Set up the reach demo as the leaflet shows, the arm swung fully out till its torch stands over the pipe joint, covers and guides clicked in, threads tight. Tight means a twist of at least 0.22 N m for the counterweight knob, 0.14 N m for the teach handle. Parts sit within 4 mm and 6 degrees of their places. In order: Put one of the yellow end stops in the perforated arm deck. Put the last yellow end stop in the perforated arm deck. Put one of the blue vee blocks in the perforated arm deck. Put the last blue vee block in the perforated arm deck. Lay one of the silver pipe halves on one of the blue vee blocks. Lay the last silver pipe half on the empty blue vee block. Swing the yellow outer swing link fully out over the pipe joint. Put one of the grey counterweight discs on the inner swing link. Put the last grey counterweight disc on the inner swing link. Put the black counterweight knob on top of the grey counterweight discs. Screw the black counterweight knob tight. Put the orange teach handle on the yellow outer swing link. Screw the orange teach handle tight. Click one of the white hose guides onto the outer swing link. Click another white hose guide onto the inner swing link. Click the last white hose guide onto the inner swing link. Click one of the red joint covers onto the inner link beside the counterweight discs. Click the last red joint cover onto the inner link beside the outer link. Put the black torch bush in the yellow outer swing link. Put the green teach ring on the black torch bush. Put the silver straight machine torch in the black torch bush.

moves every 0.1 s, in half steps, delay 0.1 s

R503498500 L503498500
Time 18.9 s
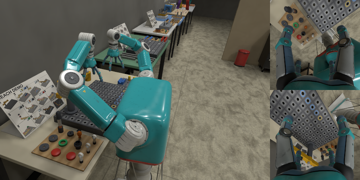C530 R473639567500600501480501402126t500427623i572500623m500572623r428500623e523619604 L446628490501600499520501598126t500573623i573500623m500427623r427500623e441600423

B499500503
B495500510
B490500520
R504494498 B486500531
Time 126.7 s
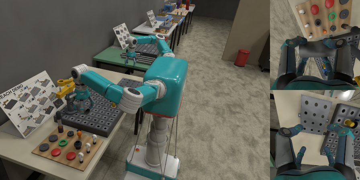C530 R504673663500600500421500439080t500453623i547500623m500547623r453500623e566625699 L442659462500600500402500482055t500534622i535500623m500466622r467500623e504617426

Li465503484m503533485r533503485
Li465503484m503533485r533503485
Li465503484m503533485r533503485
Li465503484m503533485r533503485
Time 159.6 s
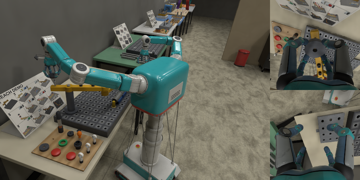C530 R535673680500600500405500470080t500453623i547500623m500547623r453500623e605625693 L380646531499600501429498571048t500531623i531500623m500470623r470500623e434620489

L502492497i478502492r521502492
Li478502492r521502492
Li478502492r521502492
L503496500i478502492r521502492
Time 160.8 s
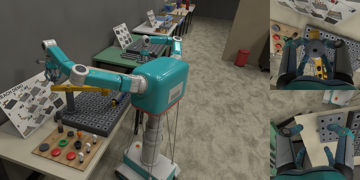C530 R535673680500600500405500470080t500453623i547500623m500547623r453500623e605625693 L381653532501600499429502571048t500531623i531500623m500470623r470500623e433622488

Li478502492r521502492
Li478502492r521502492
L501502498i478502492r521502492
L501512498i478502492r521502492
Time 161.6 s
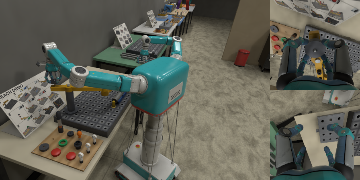C530 R535673680500600500405500470080t500453623i547500623m500547623r453500623e605625693 L381658532501600499429501571048t500531623i531500623m500470623r470500623e433624487

Li478503492r521503492
Li478503492r521503492
Li478503492r521503492
L503502500i478503492r521503492
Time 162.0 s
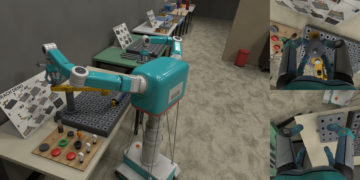C530 R535673680500600500405500470080t500453623i547500623m500547623r453500623e605625693 L381658532501600499429502571048t500531623i531500623m500470623r470500623e433624487

L503514500i478503492r521503492
L501522498i478503492r521503492
L501520498i478503492r521503492
L503512500i478503492r521503492
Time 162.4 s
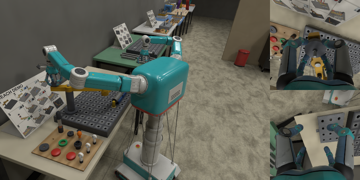C530 R535673680500600500405500470080t500453623i547500623m500547623r453500623e605625693 L381662532501600499429502571048t500531623i531500623m500470623r470500623e433625486

Li478503492r521503492
Li478503492r521503492
Li478503492r521503492
Li478503492r521503492
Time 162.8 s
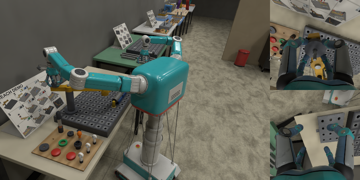C530 R535673680500600500405500470080t500453623i547500623m500547623r453500623e605625693 L381664532501600499429501571048t500531623i531500623m500470623r470500623e433626485

L501496498t500492498i488502497m500510497r511502497
L503496500t500499500i499500500m500501500r501500500
Lt500502500i501500500m500499500r499500500
Lt500503500i502500500m500498500r497500500
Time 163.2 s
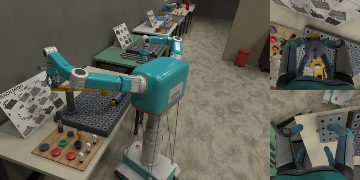C530 R535673680500600500405500470080t500453623i547500623m500547623r453500623e605625693 L381664532501600499429501571050t500532624i532500624m500469623r469500624e433626485

Lt500503500i503500500m500497500r496500500
Lt500506500i506500500m500493500r493500500
Lt500504500m500494500
Lr496500500
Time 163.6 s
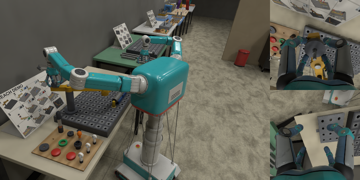C530 R535673680500600500405500470080t500453623i547500623m500547623r453500623e605625693 L381664532501600499429501571060t500537623i537500624m500464623r464500624e433626485

hold
L501486498
L501466498
L502446494
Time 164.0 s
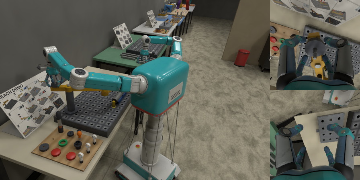C530 R535673680500600500405500470080t500453623i547500623m500547623r453500623e605625693 L381662532501600499429502571064t500538623i539500624m500462623r461500624e433626485

L503432485499502502500i500500499
L504436466499506502500
L504454442500508500500
L505482420500508500500
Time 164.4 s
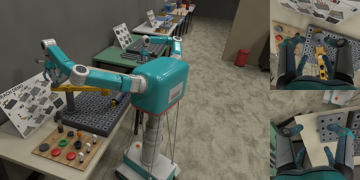C530 R535674680500600500405500470080t500453623i547500623m500547623r453500623e605625693 L381650527501600499431501573064t500538623i539500623m500462623r461500624e434622486

L505512406500510500500
L505534399500510500500
L506546401502510501500
L505554406502508501500
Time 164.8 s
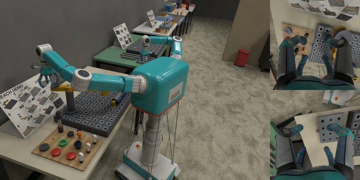C530 R535673680500600500405500470080t500453623i547500623m500547623r453500623e605625693 L382654507501600499436501577064t500538623i539500623m500462623r461500624e440622473

L506560409500508500500
L505564410500510500500
L505568413500510500500
L506570416499508502500
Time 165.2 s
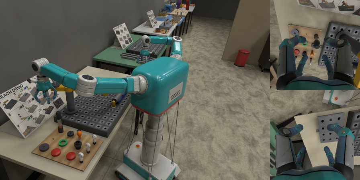C530 R535673680500600500405500470080t500453623i547500623m500547623r453500623e605625693 L383668487500600500442500581064t500538623i539500623m500462623r461500624e448622461

L503572419499508502500
L504574422500510500500
L504576422500510500500
L503576426
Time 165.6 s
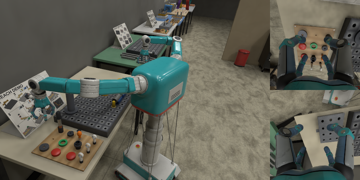C530 R535673680500600500405500470080t500453623i547500623m500547623r453500623e605625693 L384685470500600500448500585064t500538623i539500623m500462623r461500624e454622455

L504576432
L503574443500502500500
L502566455
L500552468
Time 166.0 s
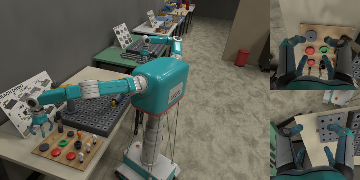C530 R535673680500600500405500470080t500453623i547500623m500547623r453500623e605625693 L384702457500600500449500586064t500538623i539500623m500461623r461500624e453625455

L501540481
L501526491
L502512497
hold
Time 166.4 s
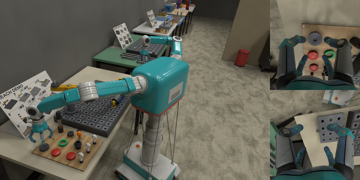C530 R535673680500600500405500470080t500453623i547500623m500547623r453500623e605625693 L384710453500600500449500586064t500538623i539500623m500461623r461500624e451628455

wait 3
L500496500
L499496502
hold
L500496500
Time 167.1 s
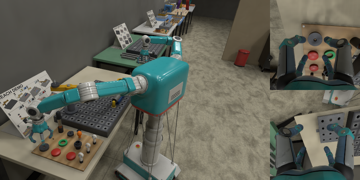C530 R535673680500600500405500470080t500453623i547500623m500547623r453500623e605625693 L384710453500600500449500586064t500538623i539500623m500462623r461500624e451629455

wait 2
L501516498
L502538497
L502554497502502501500
L501556498e485522511
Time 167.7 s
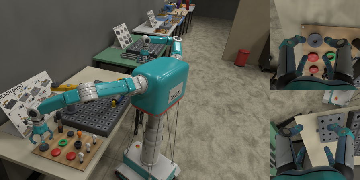C530 R535673680500600500405500470080t500453623i547500623m500547623r453500623e605625693 L384714453500600500449500586064t500538623i539500623m500462623r461500624e450630456

L502546501
L499530502499500502500
L501516498
L501502498
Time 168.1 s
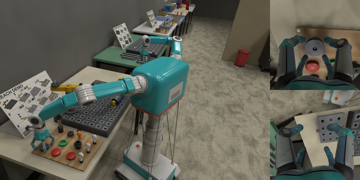C530 R535673680500600500405500470080t500453623i547500623m500547623r453500623e605625693 L384725453500600500450500587064t500538623i539500623m500462623r461500624e447635458

hold
hold
Lt500495500i496500501m500504500r505500500
Lm500505500r506500500
Lt500494500i495500500m500505500
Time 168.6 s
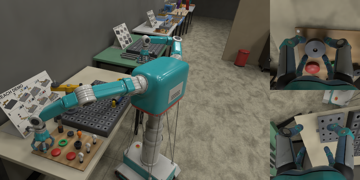C530 R535673680500600500405500470080t500453623i547500623m500547623r453500623e605625693 L384725453499600500450500587060t500536623i537500623m500463623r463500624e447635458

Lt500494500i494500500m500505500r506500500
Lt500499500i494500500m500505500r506500500
Li495500500m500505500r506500500
Lt500495499i496500499m500504499r505500499
Lt500489497i488500496m500511497r512500496
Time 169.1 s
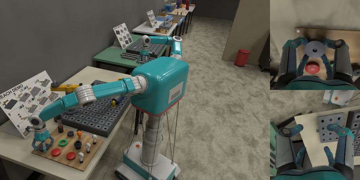C530 R535673680500600500405500470080t500453623i547500623m500547623r453500623e605625693 L384725453499600500450500587052t500533624i533500624m500468624r468500624e447635458

Lt500484495i481500493m500518493r519500492
Lt500484494i479500492m500520492r521500491
hold
L501492498
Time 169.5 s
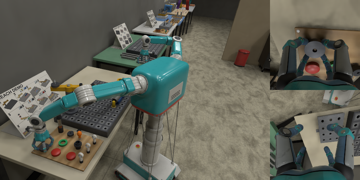C530 R535673680500600500405500470080t500453623i547500623m500547623r453500623e605625693 L384726453499600500450500587048t500530623i531500623m500469623r470500623e447635458

L501480498
L501466498
L501454498
L501452498
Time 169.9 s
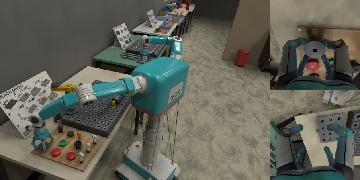C530 R535673680500600500405500470080t500453623i547500623m500547623r453500623e605625693 L384721453499600500450500587048t500530623i531500623m500469623r470500623e448634457

L502466501
hold
hold
hold
L493482507
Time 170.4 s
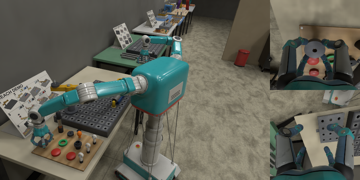C530 R535673680500600500405500470080t500453623i547500623m500547623r453500623e605625693 L384717453499600500450500587048t500530623i531500623m500469623r470500623e450631456

L483466517
L471450531
L467440543
L465430553
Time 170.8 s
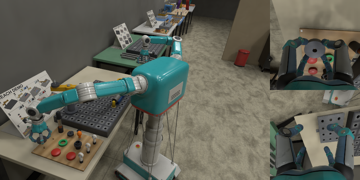C530 R535673680500600500405500470080t500453623i547500623m500547623r453500623e605625693 L381711457499600500450500587048t500530623i531500623m500469623r470500623e449630458

L466422562
L470418567
L473418569
L478418570502500501500
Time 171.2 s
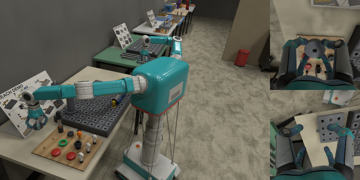C530 R535673680500600500405500470080t500453623i547500623m500547623r453500623e605625693 L373696470499600500450500587048t500530623i531500623m500469623r470500623e445630462

L484420572
L488420572
L491418575
L496418575
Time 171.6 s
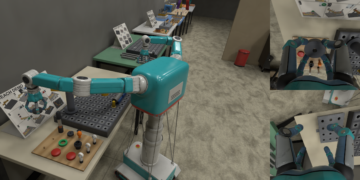C530 R535673680500600500405500470080t500453623i547500623m500547623r453500623e605625693 L369679485499600500450499587048t500530623i531500623m500469623r470500623e441628469

L500420576
L506422575
L509422577e490474545
L515424579e493470544
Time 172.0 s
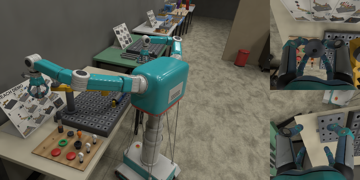C530 R535673680500600500405500470080t500453623i547500623m500547623r453500623e605625693 L369663502499600500450499587048t500530623i531500623m500469623r470500623e437624478

L522428579
L528436578
L533446575502500501500
L536462567
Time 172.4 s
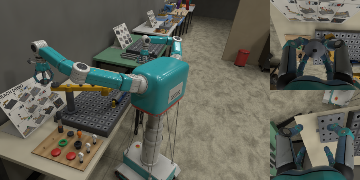C530 R535673680500600500405500470080t500453623i547500623m500547623r453500623e605625693 L373649519499600500450499587048t500530623i531500623m500469623r470500623e435618487

L535478554
L528498537
L518510520
L510510507
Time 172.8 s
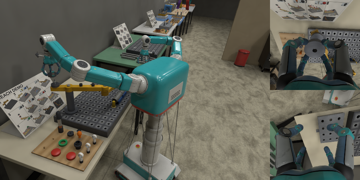C530 R535673680500600500405500470080t500453623i547500623m500547623r453500623e605625693 L379645531498600500450499587048t500530623i531500623m500469623r470500623e435616490

L504500501501500498500
hold
hold
hold
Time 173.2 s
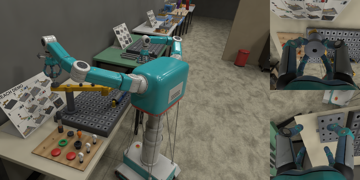C530 R535673680500600500405500470080t500453623i547500623m500547623r453500623e605625693 L380647532499600501450499587048t500530623i531500623m500469623r470500623e435617489

hold
L502496497
hold
L504494498
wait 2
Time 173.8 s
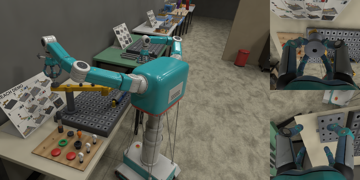C530 R535673680500600500405500470080t500453623i547500623m500547623r453500623e605625693 L380647532499600501450499587048t500530623i531500623m500469623r470500623e435617489

hold
L504510498497500500500i479501492m501520493r520501492
L504524498494500498500
L503528500
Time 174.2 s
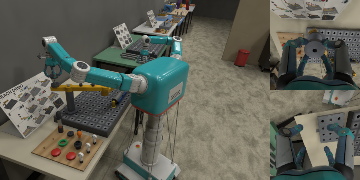C530 R535673680500600500405500470080t500453623i547500623m500547623r453500623e605625693 L381649532499600499450500587048t500530623i531500623m500469623r470500623e435617488

L502522501i479501493m501520493r520501493
L503508500i479501492m501520493r520501492
L502498497i479501492m501520493r520501492
Li480501492m501520493r520501492
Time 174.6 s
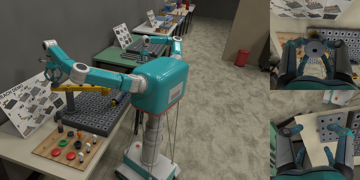C530 R535673680500600500405500470080t500453623i547500623m500547623r453500623e605625693 L381653532500600498450502587048t500530623i531500623m500469623r470500623e434619487

Li480501492m501520493r520501492
L501496498i480501493m501520493r520501493
L501510498i480501493m501520493r520501493
L503526500i480501493m501520493r520501493
L503530500i480501492m501520493r520501492
L501522498i480501492m501520493r520501492
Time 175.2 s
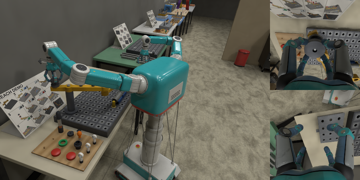C530 R535673680500600500405500470080t500453623i547500623m500547623r453500623e605625693 L381657532500600498450502587048t500530623i531500623m500469623r470500623e434621486

L501524498i480501493m501520493r520501493
hold
hold
hold
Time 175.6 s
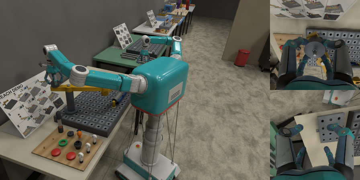C530 R534674680500600500405500470080t500453623i547500623m500547623r453500623e605625693 L381660532500600498450501587048t500531623i531500622m500469623r470500623e434622485

L501496498t500488496i484500495m500515495r516500494
Lt500496499i495500499m500505499r506500499
Lt500501500i501500500m500499500r499500500
Lt500502500i502500500m500498500r498500500
Lt500503500i503500500m500497500r497500500
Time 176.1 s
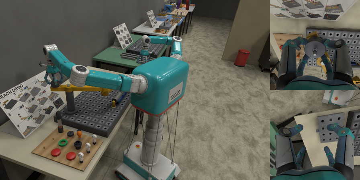C530 R535673680500600500405500470080t500453623i547500623m500547623r453500623e605625693 L381660532500600498450502587052t500533623i533500623m500468623r468500623e434622486

L501496498t500504500i504500500m500496500r496500500
Lt500505500i505500500m500495500r494500500
Li503500500
Li502500500m500497500
L501486498
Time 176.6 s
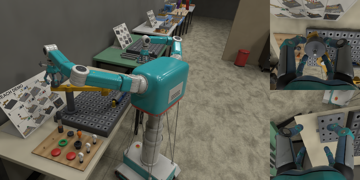C530 R535673680500600500405500470080t500453623i547500623m500547623r453500623e605625693 L381660531500600498450502587061t500538623i538500623m500463623r463500623e434622486

L501474498
L501464496499498502500
L500460490499494502500
L496460470502484501500
